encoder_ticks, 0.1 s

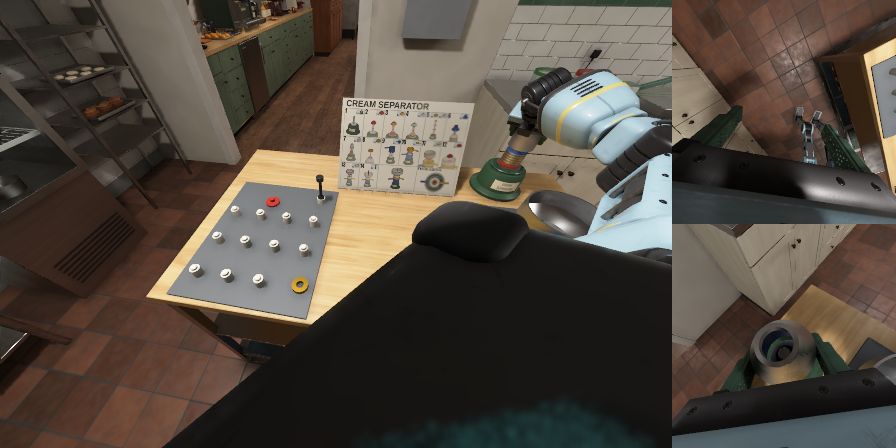R joints 133 95 -110 56 -128 66 57, 271 -940 1042, 0 -67 -74, -100 -2 2, 71. L joints 141 62 -103 92 105 -104 30, 472 410 1160, 0 0 -100, 0 -100 0, 110. Torso joints 461. Base. Head -40 48. Camera 140 -51 1376, 51 -43 -74, -64 -77 0
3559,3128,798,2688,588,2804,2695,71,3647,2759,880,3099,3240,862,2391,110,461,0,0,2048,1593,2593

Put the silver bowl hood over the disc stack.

3549,3136,788,2696,595,2781,2715,61,3647,2759,880,3099,3240,862,2391,110,461,0,0,2048,1593,2593
